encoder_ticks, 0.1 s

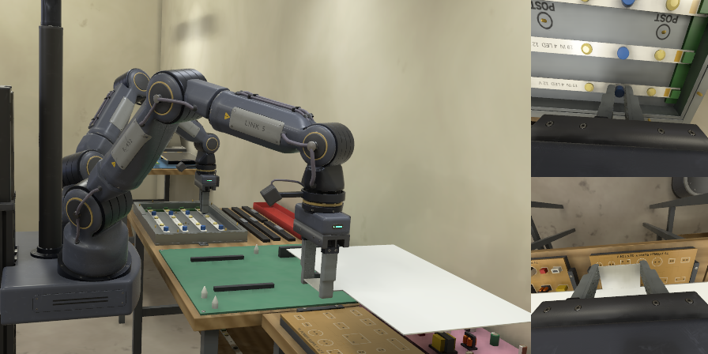R joints 45 29 -12 55 -6 80 -54, 357 -662 148, 0 0 -100, 0 100 0, 59. L joints 33 33 8 84 -27 56 -14, 472 451 26, 0 0 -100, 2 100 0, 14. Torso joints 445. Base. Camera -70 -1522 465, 35 92 -15, 94 -35 6
2560,2379,1914,2677,1981,2955,1430,59,2421,2427,2134,3003,1746,2690,1888,14,445,0,0,2048

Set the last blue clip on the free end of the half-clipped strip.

2562,2376,1915,2680,1985,2951,1428,50,2423,2429,2135,3001,1748,2690,1885,29,445,0,0,2048
